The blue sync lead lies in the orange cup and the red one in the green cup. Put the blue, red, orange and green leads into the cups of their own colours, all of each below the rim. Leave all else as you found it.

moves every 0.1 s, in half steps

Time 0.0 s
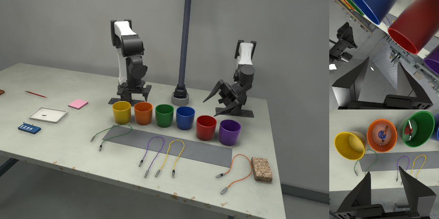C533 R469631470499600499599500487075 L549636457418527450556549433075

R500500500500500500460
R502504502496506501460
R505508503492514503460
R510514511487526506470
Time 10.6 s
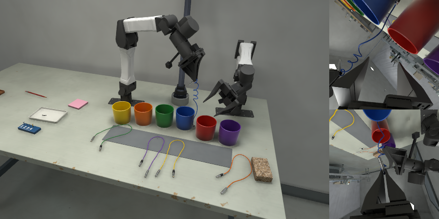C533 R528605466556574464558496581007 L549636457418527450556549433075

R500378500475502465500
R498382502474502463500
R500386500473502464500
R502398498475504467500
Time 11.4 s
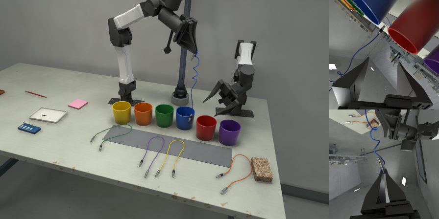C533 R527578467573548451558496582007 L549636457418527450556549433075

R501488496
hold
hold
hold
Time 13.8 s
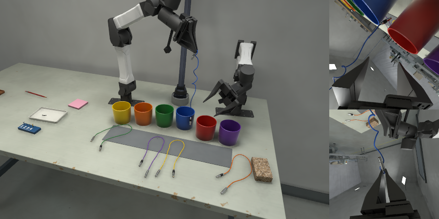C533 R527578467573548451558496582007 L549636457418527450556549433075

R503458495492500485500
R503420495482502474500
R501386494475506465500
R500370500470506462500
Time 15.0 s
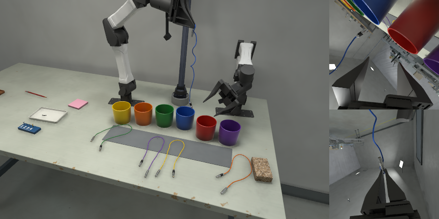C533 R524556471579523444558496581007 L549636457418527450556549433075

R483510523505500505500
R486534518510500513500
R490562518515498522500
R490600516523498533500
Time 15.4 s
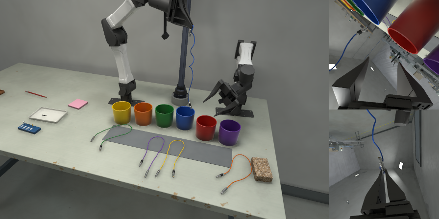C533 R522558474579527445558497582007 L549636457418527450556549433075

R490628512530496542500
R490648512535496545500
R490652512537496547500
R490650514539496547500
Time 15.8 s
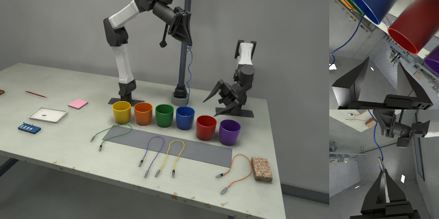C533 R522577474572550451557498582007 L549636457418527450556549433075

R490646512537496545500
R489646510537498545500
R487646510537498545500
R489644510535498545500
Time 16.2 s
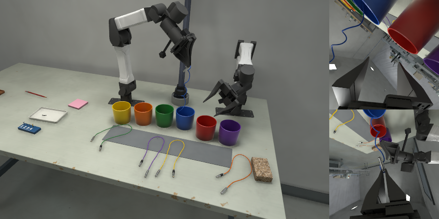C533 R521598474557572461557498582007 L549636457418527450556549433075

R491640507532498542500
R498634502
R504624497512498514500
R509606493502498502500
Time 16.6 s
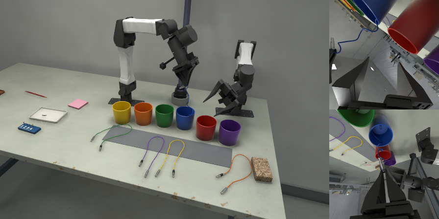C533 R519620476541587474558497581007 L549636457418527450556549433075

R516584488
R520550485
hold
hold
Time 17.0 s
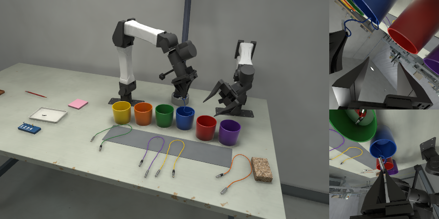C533 R519632476540588474558497581007 L549636457418527450556549433075

hold
hold
R507496495
hold
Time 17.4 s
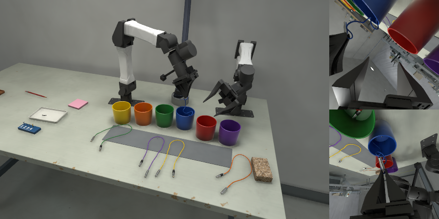C533 R521632475543586472558497581007 L549636457418527450556549433075

R506514497500498498500
R508542499504496501500
R512574500507496503500
R520598497507496503500
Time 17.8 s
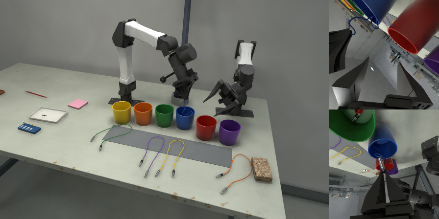C533 R521636475541587474558497582007 L549636457418527450556549433075

R523606495506496501500
R527602490502496500500
R527594488499496496500
R525582488499496496500
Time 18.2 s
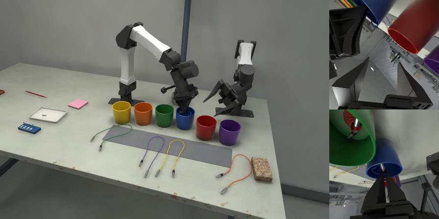C533 R522653476537591479557496582007 L549636457418527450556549433075

R521562489
R521536489
hold
hold
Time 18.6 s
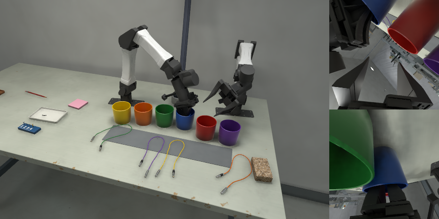C533 R523661475537591480557495582007 L549636457418527450556549433075

R509500495497498496500
hold
hold
R504502497500498498511
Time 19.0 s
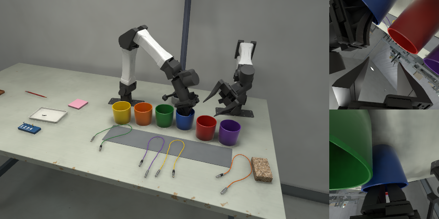C533 R524661475538590479557495582007 L549636457418527450556549433075

hold
hold
hold
R500496498498498500500
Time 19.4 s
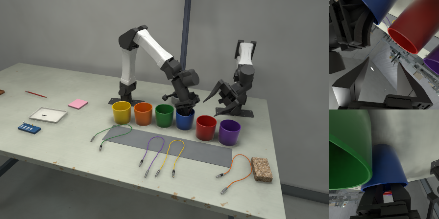C533 R524661475538590479557495582018 L549636457418527450556549433075

R492476497499498504500
R484450498499500506500
R475422506
R458410518499500504500
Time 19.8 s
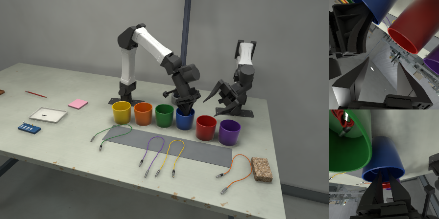C533 R524653474540589477557496582018 L549636457418527450556549433075

R435420540500498502500
R421436554500498500500
R419456558500498498500
R433472552500498498500
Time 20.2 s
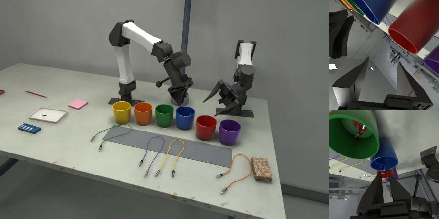C533 R514642480542587475557496582018 L549636457418527450556549433075

R455486535
R475496520500498500500
hold
hold
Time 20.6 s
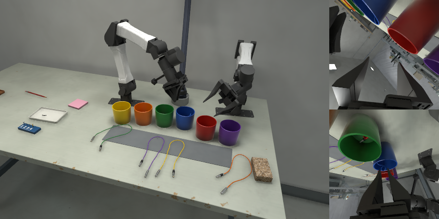C533 R510641483543587475557496582018 L549636457418527450556549433075

R521506481498510500503
R545512459496520499504
R568524438496530499500
R581532428493536497500
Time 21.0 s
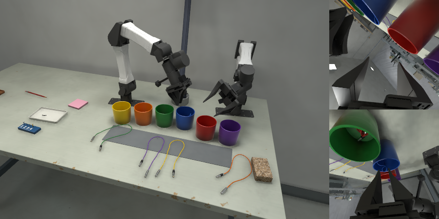C533 R516644479540588473562496578022 L549636457418527450556549433075

R575540433493532497500
R560546443495526497500
R542548456
R530546467495510497500
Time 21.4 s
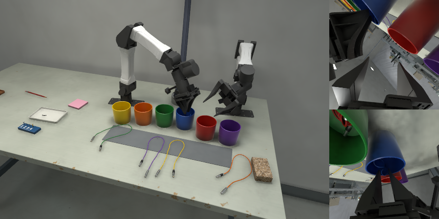C533 R524652472536588468570497571022 L549636457418527450556549433075

R521532477
hold
R510506488
hold
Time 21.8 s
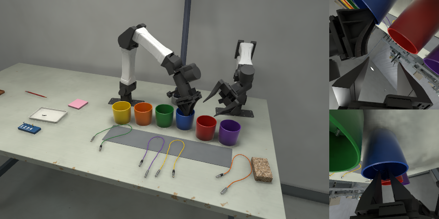C533 R526655470536587467571497571022 L549636457418527450556549433075

R505502493498502498500
hold
R501502496500502500478
R501500496
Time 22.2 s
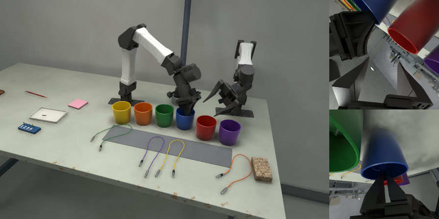C533 R526655470536587467571497571001 L549636457418527450556549433075

hold
hold
R498502500500498500500
R493510509505490503500
R488518516507482505500
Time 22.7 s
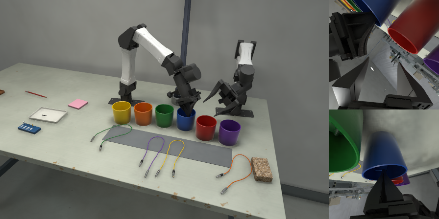C533 R526655470536587467570497571000 L549636457418527450556549433075

R490526518509472505500
R493532519509468505500
R495538521507470503500
R497534519504474501500
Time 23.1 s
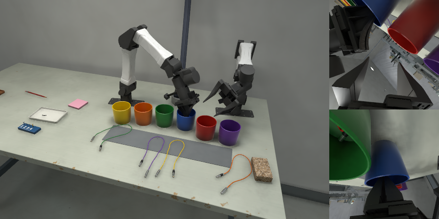C533 R524659472536590475563497578000 L549636457418527450556549433075

R500524512
hold
hold
R508502499
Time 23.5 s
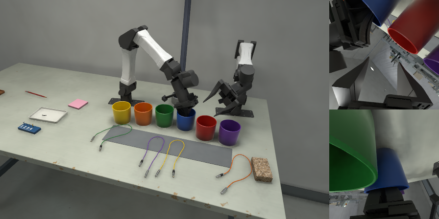C533 R523662474537590478558496582000 L549636457418527450556549433075

R506502499500496498500
R504502499500496498514
hold
hold
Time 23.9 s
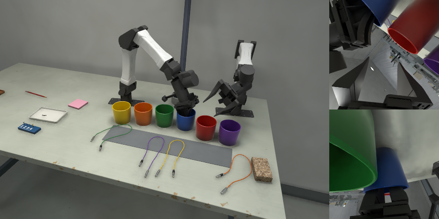C533 R523662474538590478557496582014 L549636457418527450556549433075

hold
R500490502500498500500
R497470505502498502500
R491440509
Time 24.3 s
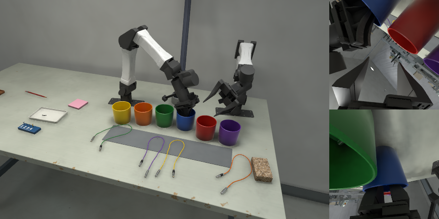C533 R524660474539590478557496582014 L549636457418527450556549433075

R482412517
R462408532502498502500
R434420550502500502500
R418442562502500502500
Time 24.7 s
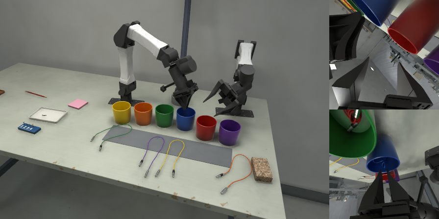C533 R520646476542587476556496583014 L549636457418527450556549433075

R418462564502500500500
R435480554502500500500
R459492536
hold
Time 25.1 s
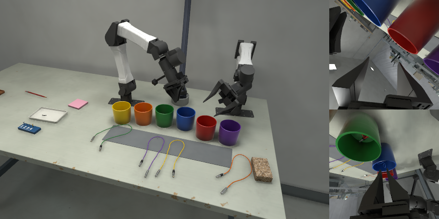C533 R511642483543587475556496583014 L549636457418527450556549433075

hold
hold
R472498500502512502536 L489502506507494493460
R445496494503524504500 L475504512512486488460
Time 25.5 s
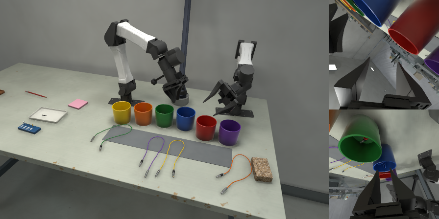C533 R510641483543587475557496582040 L548635458417528451556548432060

R411492489501538504500 L460508518521476477460
R389488486501548506500 L454518521528466470466
R378486483501556506500 L454524517531456463500
R378484481501558508500 L460528514530448457500
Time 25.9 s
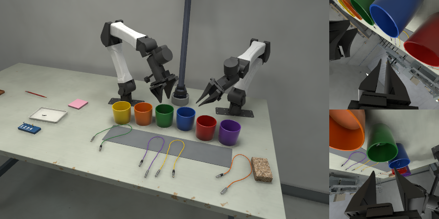C533 R495639478536586464574497567050 L536634465422542453563548439015

R376482483503558508500 L461526512530444455500
R377480485503556508500 L463524509528442456500
R379478487505552505500 L465524509526444456500
R381478489505548503500 L466524513526446456500
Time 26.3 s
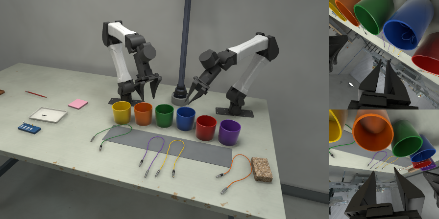C533 R477635474523586455590498543050 L526636468441561447581540457015

R381478489504546501500 L466524519524448456500
R381482489504544499500 L467524523526450458500
R381488491506544499500 L468526529526452458500
R381490489506542499500 L470526531528454458500
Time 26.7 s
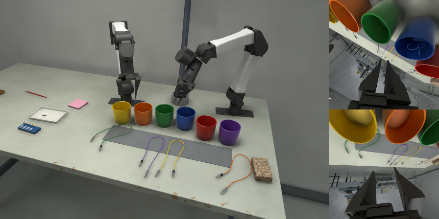C533 R458632470509587451599498516050 L515637472463576447593529477015

R383490485504542497500 L471528537530458457500
R382486479500542498500 L472528542532460457500
R381484473496542499500 L476530544532462455500
R382482467494540499500 L480534543532462455500
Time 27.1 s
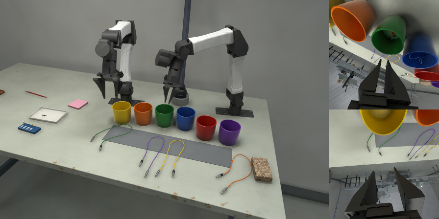C533 R439630467496587451599498489050 L505640476485587453599515495015

R396484468492536499500 L488538540532462455500
R415486470492528499500 L497544537532462455500
R447490479494518501500 L511542531529468460500
L520538525526472468500
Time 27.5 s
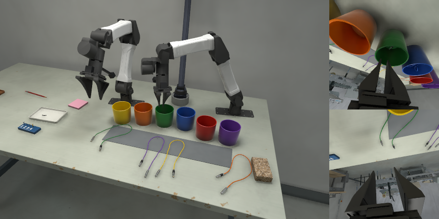C533 R426629463488586450596497472050 L500646479507593465599497511015

R490494489 L525526521
hold
L513506508507492493500
hold
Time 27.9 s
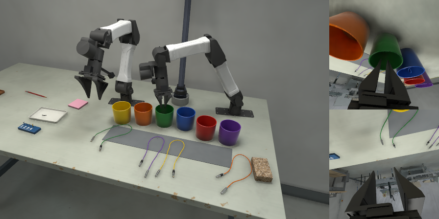C533 R426629463488586450596497472050 L503648481515594471598489516015

L503504504504498497500
L504518499504504499500
L506534497506508499500
L510554497508512499500
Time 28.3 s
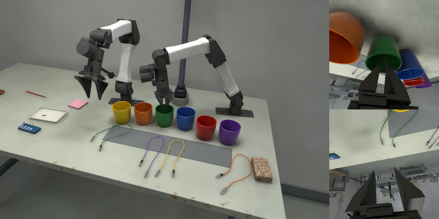C533 R426629463488586450596497472050 L505651481518594472598486515015

L508562497508512501500
L500564498
L492562499503508504500
L486552498
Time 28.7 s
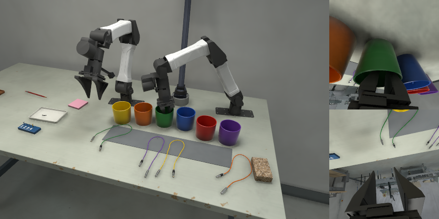C533 R426629463488586450596497472050 L507661481519595474598484511015

L486544498501504506500
L488536498
L490526499
L490522499
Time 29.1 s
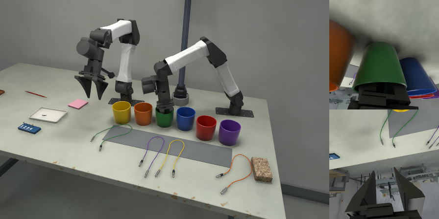C533 R426629463488586450596497472050 L506664481517595473598485511014

hold
hold
L490518501503502504486
hold
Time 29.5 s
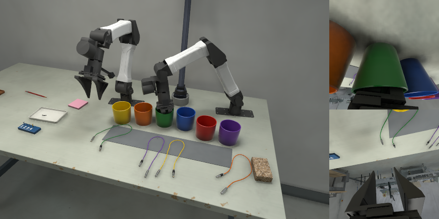C533 R426629463488586450596497472050 L506665480517595473598486511000

L492512503
L501484508506500499500
L508446511506500497500
L510406511
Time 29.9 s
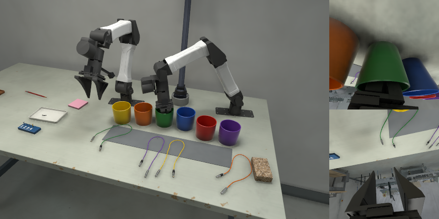C533 R426629463488586450596497472050 L505662480515595473599487511000

L514378510504502497500
L520372509502504502500
L523382509501506506500
L523412509501506506500
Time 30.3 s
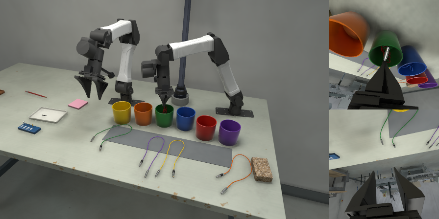C533 R426629463488586450596497472050 L504644480509596472599494510000

L521446507
L515476506502504500500
hold
hold
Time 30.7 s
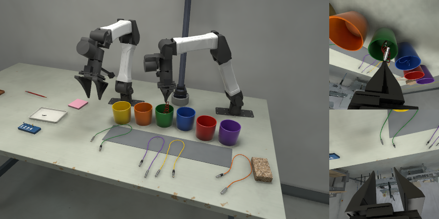C533 R426629463488586450596497472050 L505639481508596472599495509000

hold
hold
hold
hold
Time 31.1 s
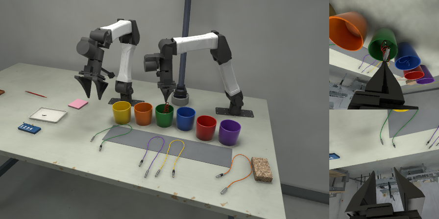C533 R426629463488586450596497472050 L506639481508596473599495509000

hold
hold
hold
hold
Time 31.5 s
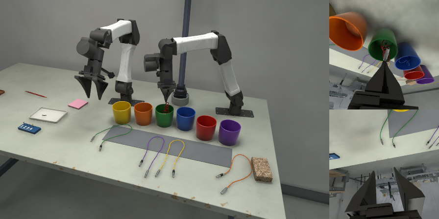C533 R426628463488586450596497472050 L506639481508596473599495509000

hold
hold
hold
hold
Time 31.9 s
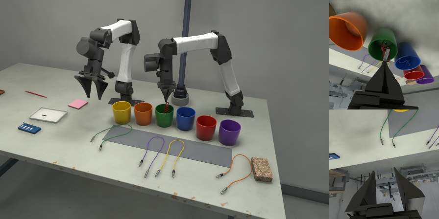C533 R426628463488586450596497472050 L506639481508596473599495509000

hold
hold
hold
hold
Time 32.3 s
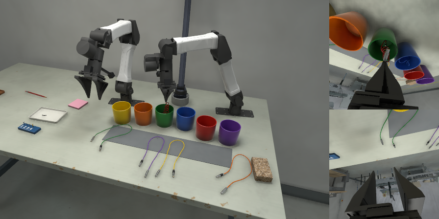C533 R426628463488586450596497472050 L506639481508596473599495509000

hold
L502498500500504502500
L500492498494508513500
L497488496488514526500
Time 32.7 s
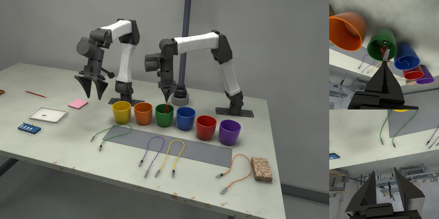C533 R426628463488586450596497472050 L507639481506596472600496508000

L491482493481520539500
L480476489477524548500
L467460484475526552500
L461438483471530553500
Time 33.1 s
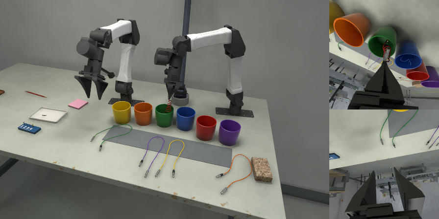C533 R426628463488586450596497472050 L508636482486593465599514498000

L459404484469532553500
L466374487467534549500
L474354488466534543500
L484344490463534540500
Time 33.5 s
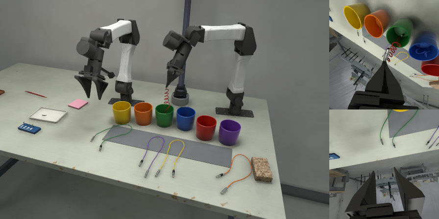C533 R426628463488586450596497472050 L505619481459581458591536481000

L495342491463534536500
L503344493460534534500
L503348495460534532500
L502348500460534532500
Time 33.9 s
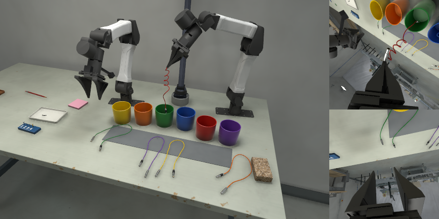C533 R426628463488586450596497472050 L505596481439564453579547461000

L500346500458532534500
L500344498458530534500
L507350495456526531500
L515358490453524527500
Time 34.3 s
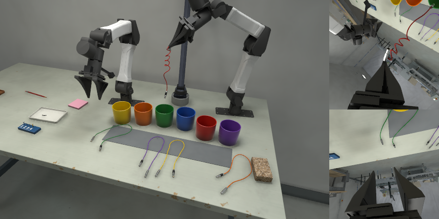C533 R426628463488586450596497472050 L506574480424544452565550443000

L530386486456520516500
L546418481456518504500
L555450478460516492500
L565478474463514483500
